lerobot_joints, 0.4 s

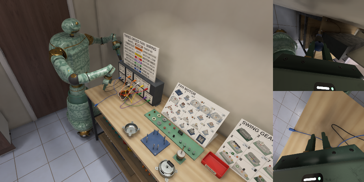R joints 79 31 -73 87 139 -140 -84, 477 -183 101, -30 -6 -95, -21 98 0, 22. L joints -6 67 29 135 114 -99 122, 396 345 200, 44 -31 -84, 70 -46 54, 24. Torso joints 307. Base. Camera 1082 -1178 932, -23 77 -60, 95 31 4
{"right_j1.pos": 78.6, "right_j2.pos": 31.3, "right_j3.pos": -72.6, "right_j4.pos": 86.8, "right_j5.pos": 138.9, "right_j6.pos": -140.1, "right_j7.pos": -83.7, "right_grip.pos": 20, "left_j1.pos": -5.5, "left_j2.pos": 67.4, "left_j3.pos": 29.1, "left_j4.pos": 134.9, "left_j5.pos": 113.6, "left_j6.pos": -99.1, "left_j7.pos": 121.6, "left_grip.pos": 22, "t1.pos": 307.1, "forward.pos": 0.0, "left.pos": 0.0, "turn_left.pos": 0.0}

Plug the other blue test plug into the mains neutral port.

{"right_j1.pos": 87.1, "right_j2.pos": 33.4, "right_j3.pos": -88.2, "right_j4.pos": 85.4, "right_j5.pos": 140.2, "right_j6.pos": -141.8, "right_j7.pos": -115.4, "right_grip.pos": 20, "left_j1.pos": -5.6, "left_j2.pos": 67.2, "left_j3.pos": 29.2, "left_j4.pos": 134.9, "left_j5.pos": 113.6, "left_j6.pos": -99.1, "left_j7.pos": 121.5, "left_grip.pos": 13, "t1.pos": 307.2, "forward.pos": 0.0, "left.pos": 0.0, "turn_left.pos": 0.0}
